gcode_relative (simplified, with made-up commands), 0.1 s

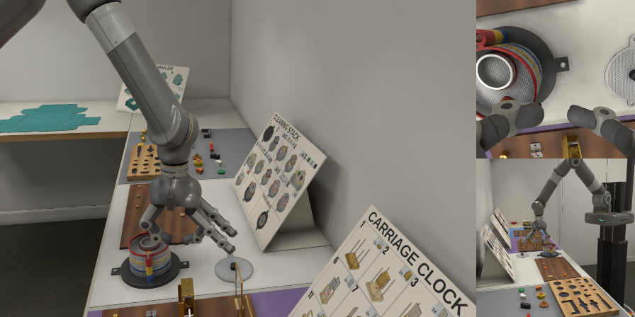R 500 -206 91, 0 0 -100, 82 -58 0, 24, tips 0 -24 158, 30 125 157, 0 23 160, -30 122 159. Base. Camera 188 -901 613, 52 76 -38, 83 -56 2

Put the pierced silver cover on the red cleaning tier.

G91 G1 X21.4 Y-10.5 Z-3.6 A0.0 B0.1 C-2.1 S24.4
